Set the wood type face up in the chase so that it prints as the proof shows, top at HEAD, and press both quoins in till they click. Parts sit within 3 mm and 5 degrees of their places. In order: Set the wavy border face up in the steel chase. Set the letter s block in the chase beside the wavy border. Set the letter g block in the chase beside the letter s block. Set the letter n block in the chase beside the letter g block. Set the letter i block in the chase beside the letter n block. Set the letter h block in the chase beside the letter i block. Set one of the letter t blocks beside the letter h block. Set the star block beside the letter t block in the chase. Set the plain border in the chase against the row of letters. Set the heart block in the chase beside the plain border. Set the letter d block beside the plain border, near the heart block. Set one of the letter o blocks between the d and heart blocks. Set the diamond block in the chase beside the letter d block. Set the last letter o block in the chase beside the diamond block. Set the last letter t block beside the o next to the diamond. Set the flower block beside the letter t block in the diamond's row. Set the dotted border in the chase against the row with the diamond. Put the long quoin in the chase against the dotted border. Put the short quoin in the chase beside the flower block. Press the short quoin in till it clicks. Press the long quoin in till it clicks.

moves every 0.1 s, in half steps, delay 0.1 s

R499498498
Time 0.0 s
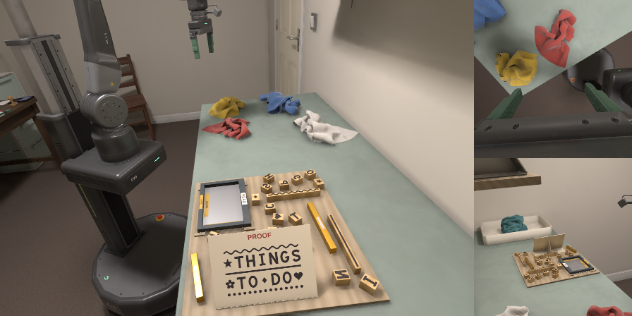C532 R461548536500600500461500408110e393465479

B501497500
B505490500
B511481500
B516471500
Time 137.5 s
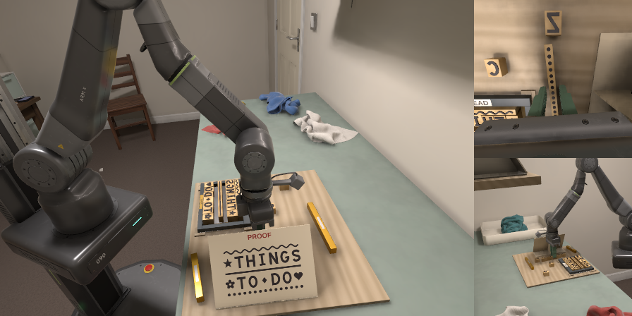C532 R503622358500600500515500401022e454487376

hold
hold
hold
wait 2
R498472500
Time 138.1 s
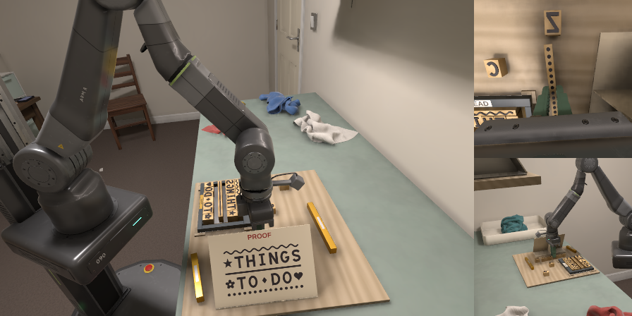C532 R503622358500600500514500401012e455487376

R494446503500494500500
R470442522500472500500
R446456542500448500500
R434474556500430500500
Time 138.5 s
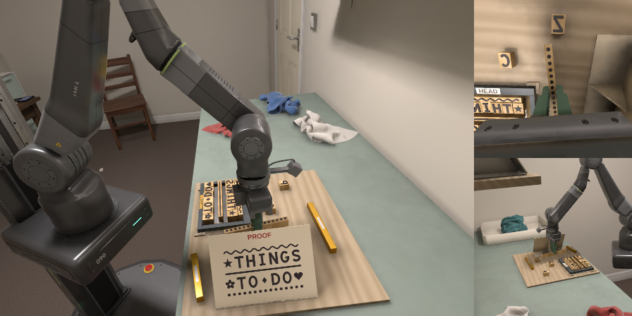C532 R500614360500600500524500403012e447481377

R428490561500420500500
R425498563500416500500
R423500563500416500500
R423500563500418500500
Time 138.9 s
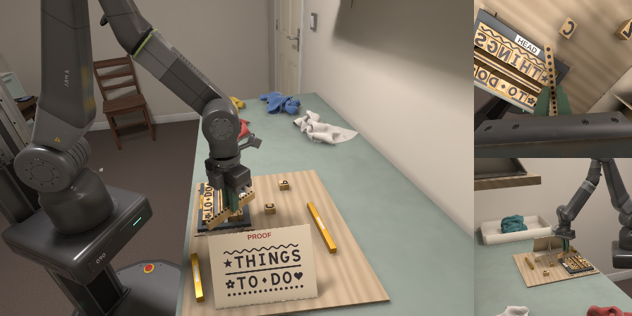C532 R485611373500600500574500433012e436474384

R424500561500420502500
R432504556502426502500
R441508547502438500500
R459514531500460500500
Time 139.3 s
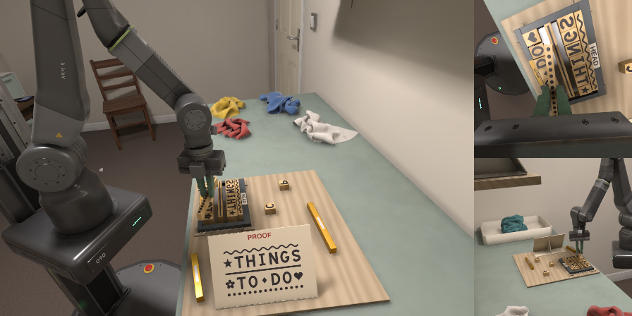C532 R470611385500600499598500481012e426471391

R480516516500482500500
R493512507502494502500
hold
hold
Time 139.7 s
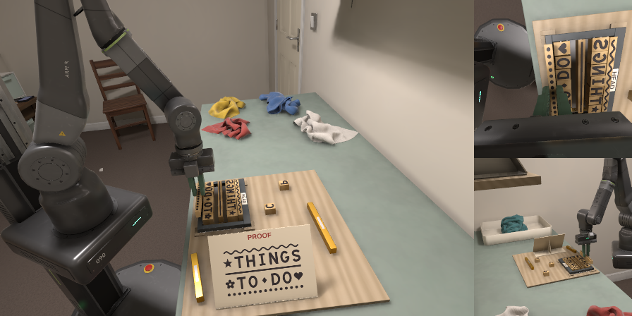C532 R463614391500600499600500507012e426471394

hold
R500512498
R500522498
R508516499
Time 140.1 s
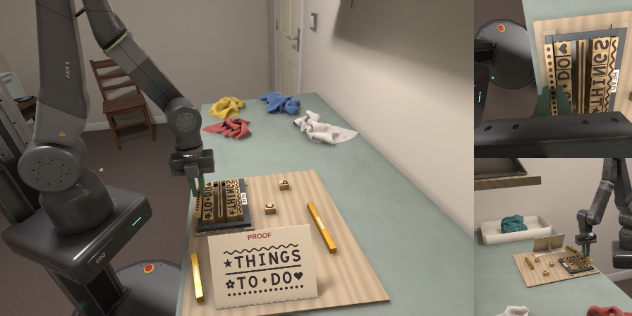C532 R463615391499600500600501507012e427472394

R516506500
R518500500
R518498500
R518500500
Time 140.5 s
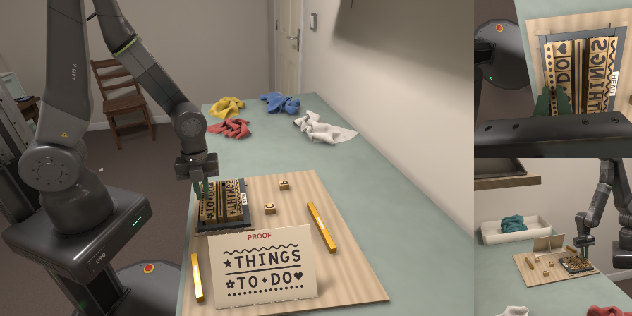C532 R466618391499600500600501507012e431474395

R518500502
R512498501
hold
R490498497
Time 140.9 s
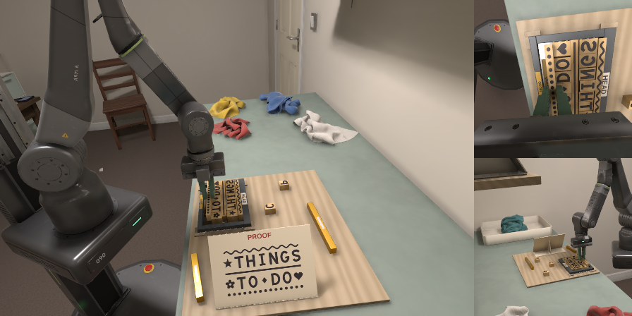C532 R470618392499600500600501507012e433474395

R478502499
R482510500
R492518501
R498516500
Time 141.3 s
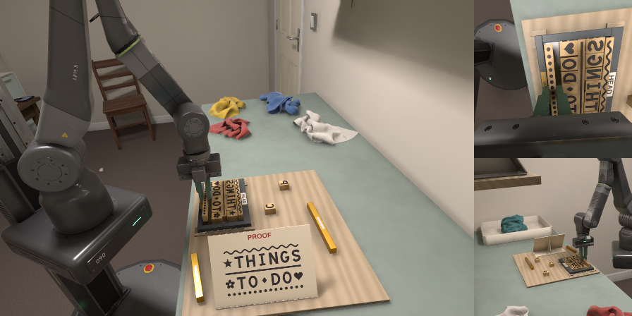C532 R467618392499600500600501507012e433474396

R500510500500500500505
hold
hold
R498500500
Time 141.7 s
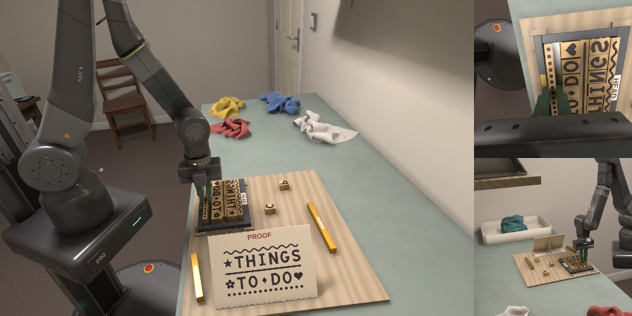C532 R467621392499600500600501507012e436476397

hold
hold
hold
hold
R500480498
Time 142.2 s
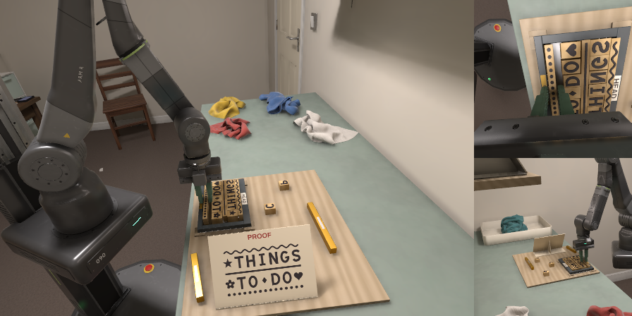C532 R467622392499600500600501507017e436476397

R506464497
R533466486
R566476474500498500508
R585488466
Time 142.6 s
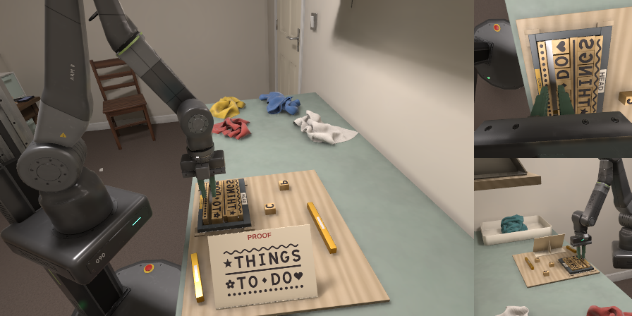C532 R472615390500600500600500507017e431473394

R592496463
R596498463
R597498465500498498500
R595500465
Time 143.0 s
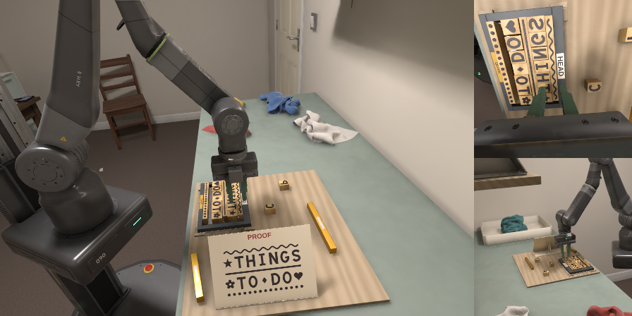C532 R493614382499600500600501508025e441478389

R594500463
R594498463
R594498463500498500500
R594500463
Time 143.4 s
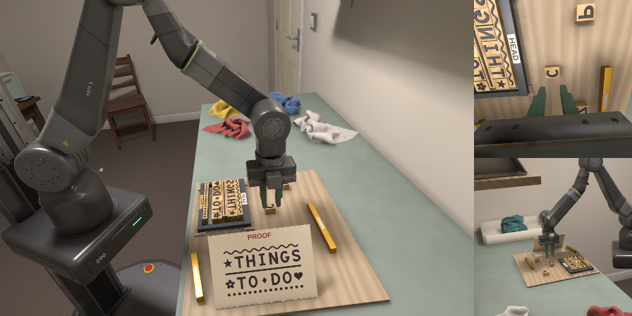C532 R515614374499600500600501509025e453485385

R593500465500498498500
R587500468
R575504471
R552510478
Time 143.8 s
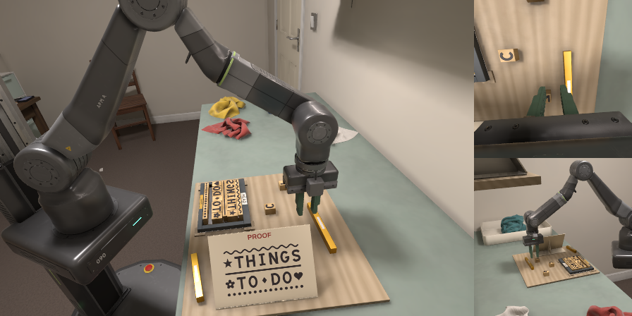C532 R533615368499600501599501511025e464495381

R531512486
R511506495
hold
hold
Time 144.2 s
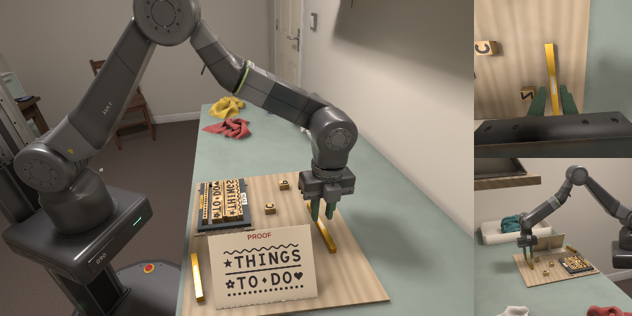C532 R541617364500600500599500510025e470501379

hold
hold
R498508500
R500518502500498500500
R500524500
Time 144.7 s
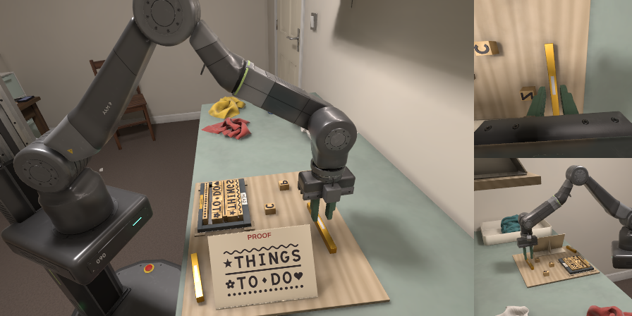C532 R541618364500600500599500510025e470502380

R498522500
R496514498
R498506500
hold
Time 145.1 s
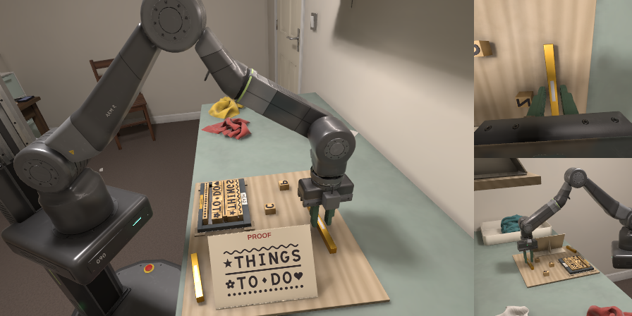C532 R541623365500600500599500511025e472504380

hold
R498498498500500500485
hold
hold
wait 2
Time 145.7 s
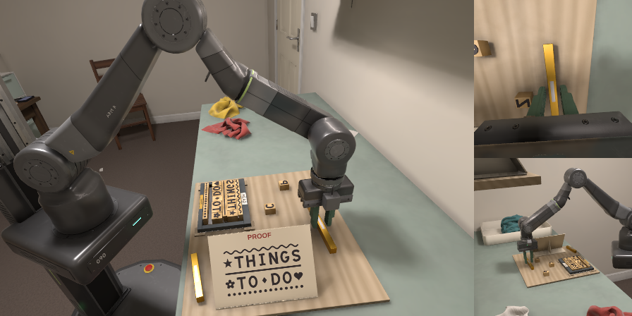C532 R542623365500600500599500511017e472505380

hold
hold
R498498500500500500495
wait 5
R498472498
R492446501
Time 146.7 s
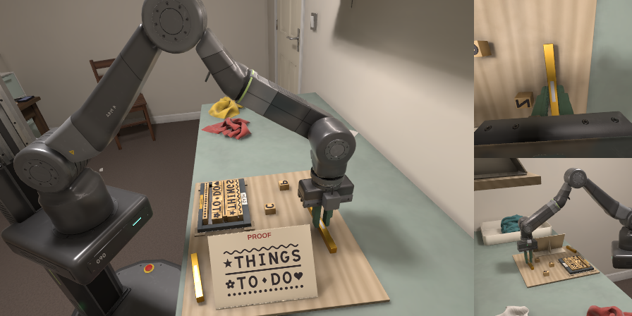C532 R541623365499600500599501511015e472505380

R461440511
R426454523500502500500
R407472531
R399490534
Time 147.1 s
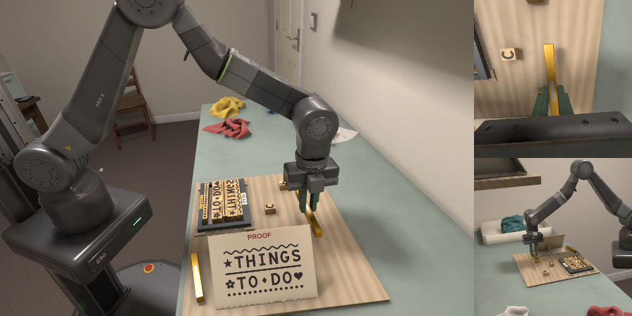C532 R531612368500600500599500510015e463494381

R397498534500502500500
R397498534
R395498534
R395498534
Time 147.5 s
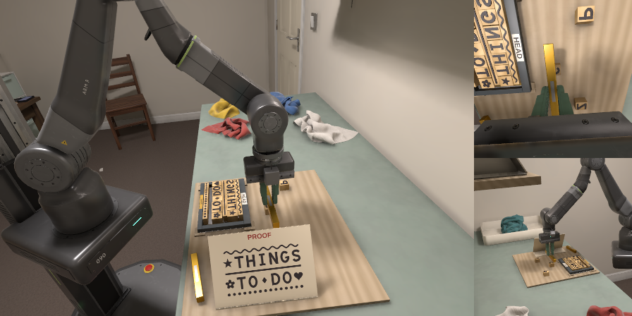C532 R508611376500600500600500509015e450483385

R395498534500502502500
R397498534
R397498534500502500500
R397498532
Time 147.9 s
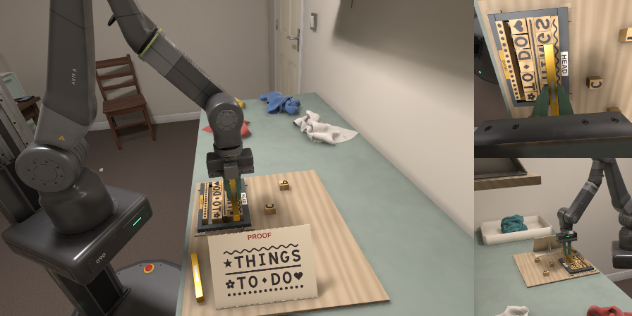C532 R486611384500600500600500508015e437476389

R403502531
R413508528
R440514519
R467516510502502502500
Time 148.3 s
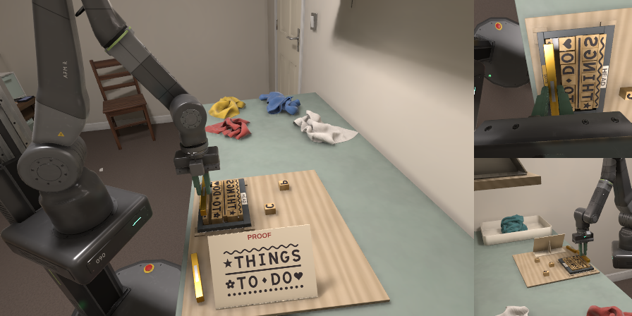C532 R465613390500600499600500508015e426471393

R488512503
R496504498500500500500
hold
R500498500
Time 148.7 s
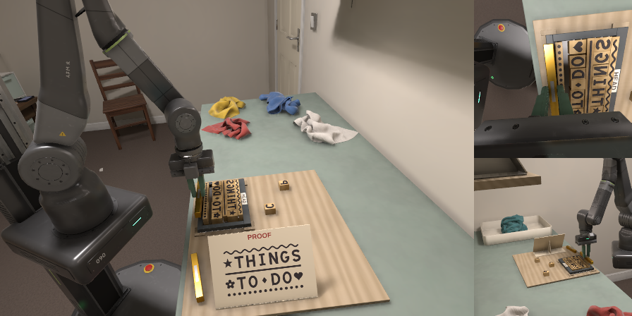C532 R463615391500600500600500507015e426471394

R500500500
R500510498
R500520498
R506516499
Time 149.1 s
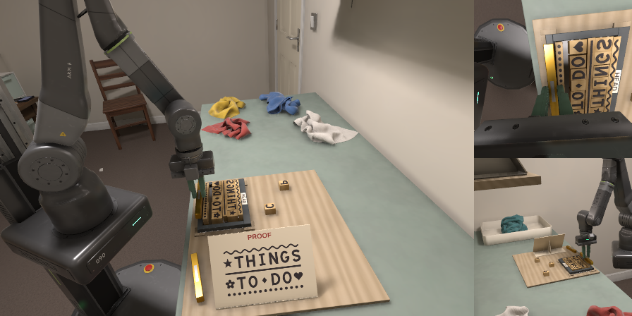C532 R463616391500600500600500507015e428472395

R514506500
R518498500
R516498500
R510500501
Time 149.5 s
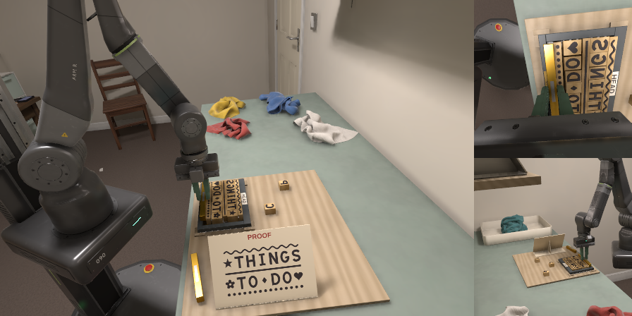C532 R466618391500600500600500507015e431474396

hold
R500502500
R498504498
hold
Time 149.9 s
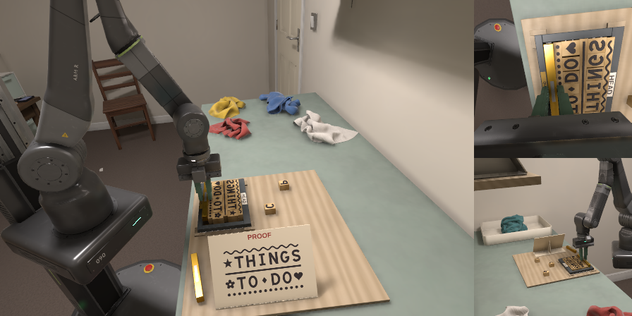C532 R467619391500600500600500507015e433474396

hold
hold
R500500500500500500510
R500500500500500500505
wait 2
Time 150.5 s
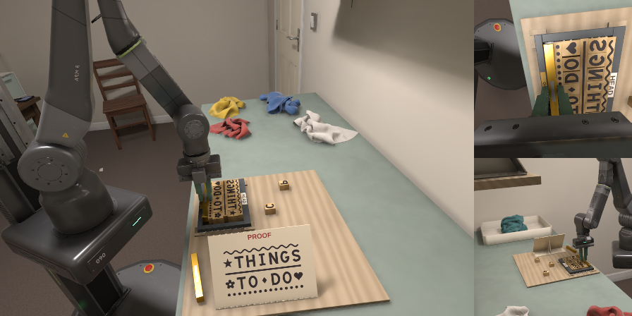C532 R467619391500600500600500507015e433475396

hold
hold
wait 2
R498490498
R497480494
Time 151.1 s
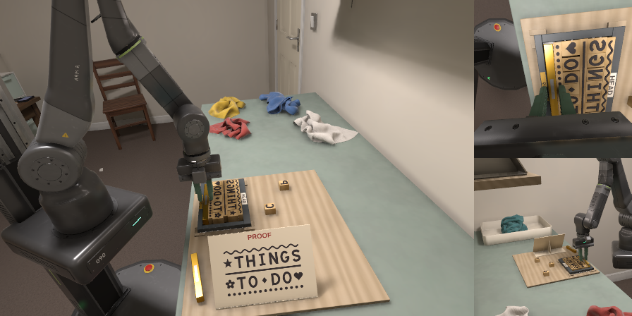C532 R467619391500600500600500507020e433475396

R497476472500498500500
R498478448498496500505
R497486424496492500500
R497494408494490499500
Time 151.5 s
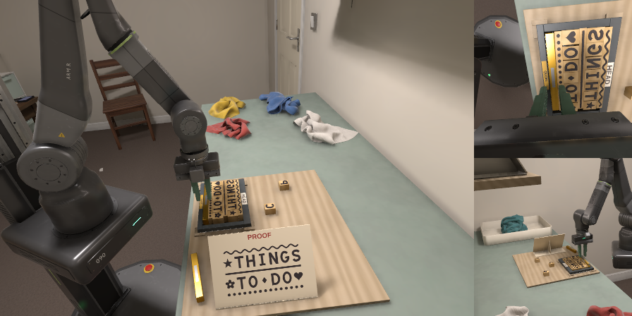C532 R467615386500600500600500509020e429472391

R497498402494490499500
R497500400494490499500
R497500400494488499500
R497500402494488499500
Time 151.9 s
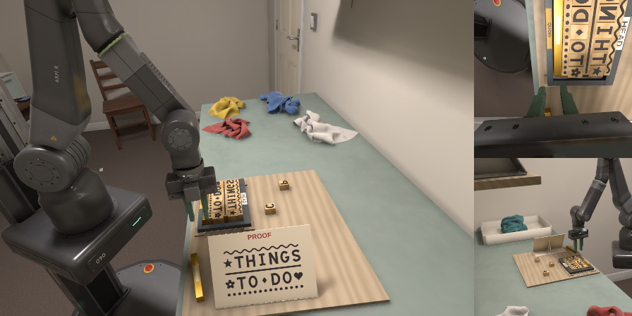C532 R467614367500600496599500516025e430472381

R498502410494490499500
R499506422494492499500
R498512446
R499514470
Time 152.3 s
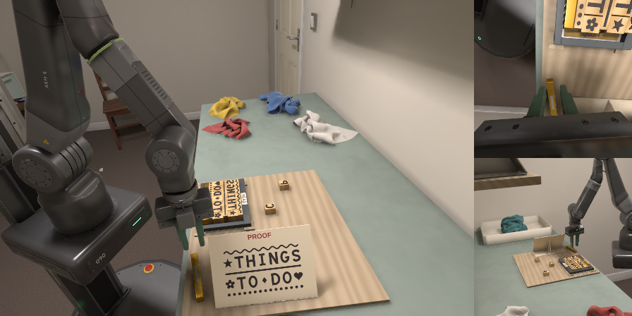C532 R466615345502600493597500524025e432473371

R501508488498498500500
hold
hold
hold
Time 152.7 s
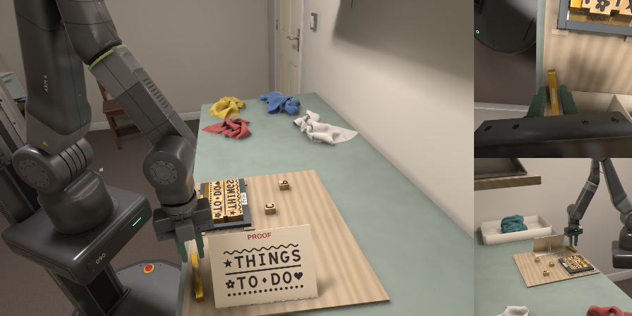C532 R466617341502600492597500525025e435474368

hold
R498508498
R498518496
R500524496
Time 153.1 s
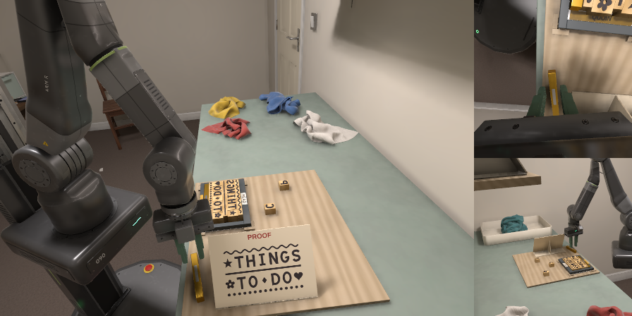C532 R466618341502600492597501525025e435475368

R500524498
R500516500
R500508500
hold
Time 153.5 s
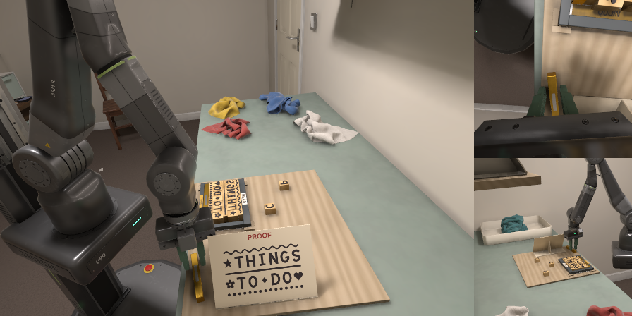C532 R466622340502600492597501525025e441478367

hold
R498498500500500498483
hold
hold
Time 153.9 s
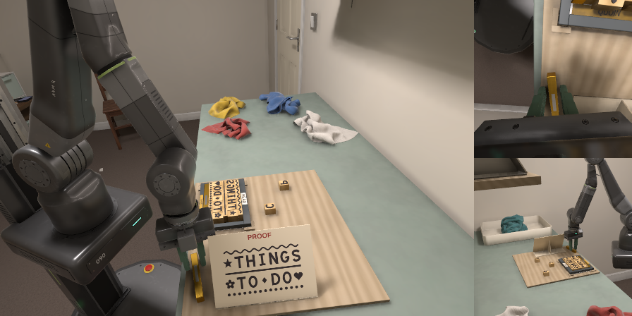C532 R466623340502600492597500525025e441478366

hold
hold
hold
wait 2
R498472500
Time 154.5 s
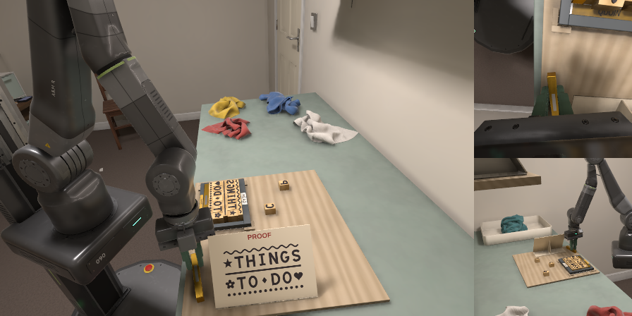C532 R466623340502600492597500525014e441478366

R500446504500506500500
R512444521500536500500
R524458537500568500500
R532476549500584502500
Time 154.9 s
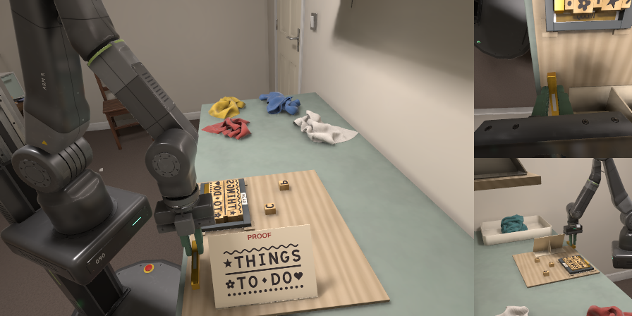C532 R468613343501600491600500506014e432473370

R534490552500588500500
R534498552500590500500
R534498552502592500500
R534500552502592500500
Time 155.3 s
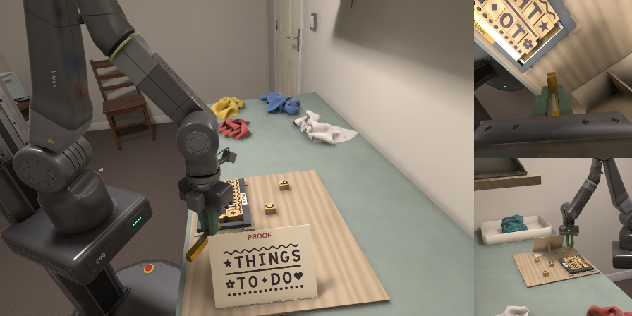C532 R476611355495600492581500442014e434473376

R534502552500590500500
R532504551500584500500
R529508545500574500500
R522514530500552498500
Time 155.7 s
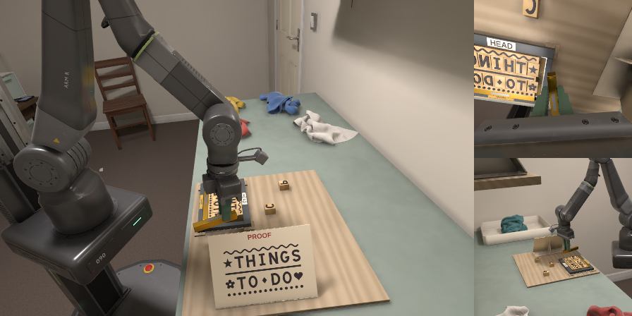C532 R484612366491600497528500404014e439476381

R512516519502532498500
R503510508502514500500
hold
R498498500
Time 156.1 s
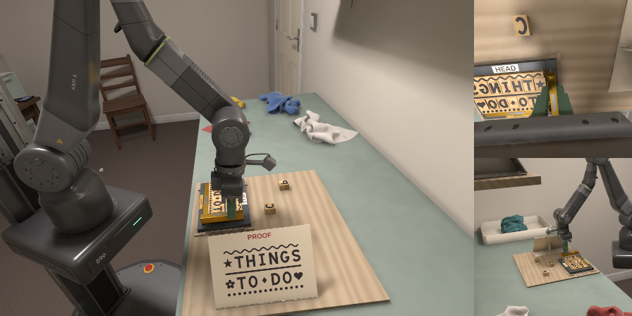C532 R486615370491600500508500400014e443478383

R498498500
R498500500
R496510498
R496518500500502500500
R497514506
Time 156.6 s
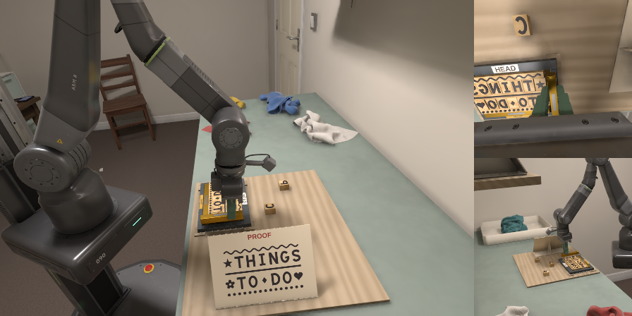C532 R486616370491600500508500400014e444479383

R495506511
R495500511
R497498508
R498500504500500504500
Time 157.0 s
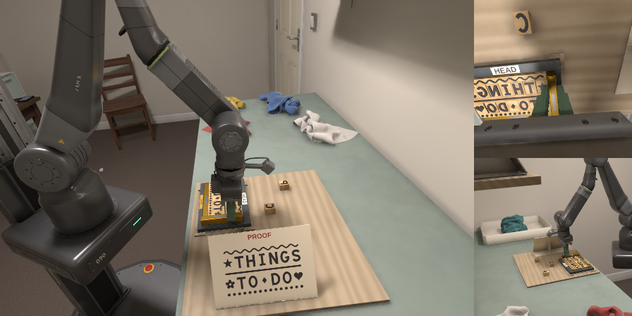C532 R486618371491600500507500400014e445480384

R500502502499500508500
R502502500
R504500500500500502500
R500500500502500496500
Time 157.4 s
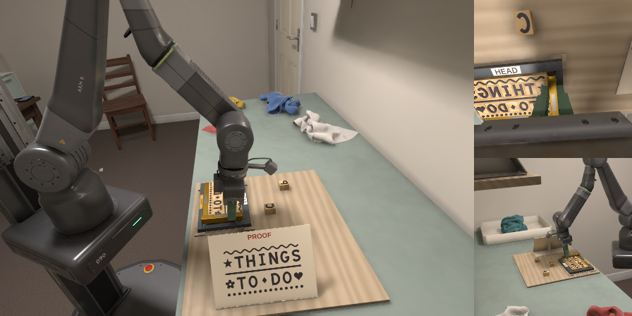C532 R486618372487599499507500400014e447481384

R498500500501500492500
R498500500
R496500500500500498500
hold
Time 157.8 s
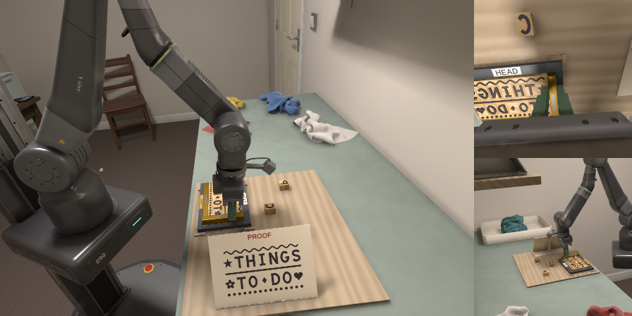C532 R486619372491600499507500400014e446480384

hold
hold
R498500498500500500510
R498500498500500500505
hold
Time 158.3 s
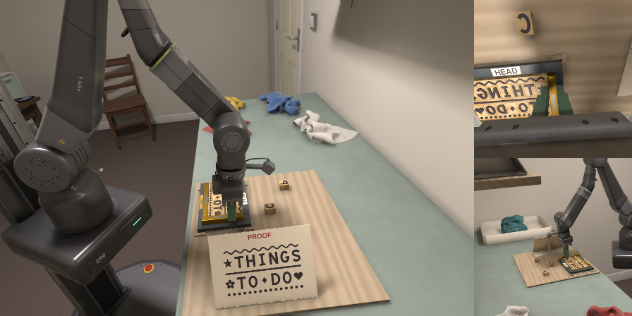C532 R486619372491600499508500400014e446481384

R498498500
hold
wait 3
R498496500
R494492499502500498500
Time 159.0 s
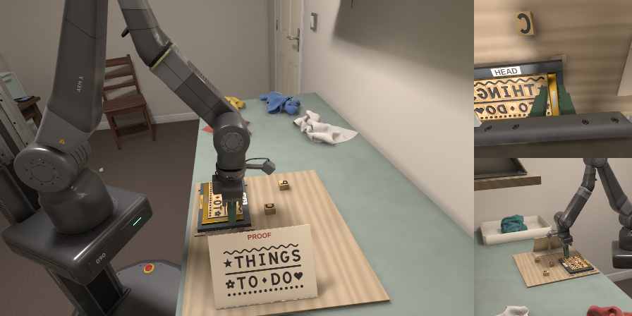C532 R486619372491600499507500400019e446481384

R475494493501500490500
R458498487500500482500
R469498491500500486500
R488498497
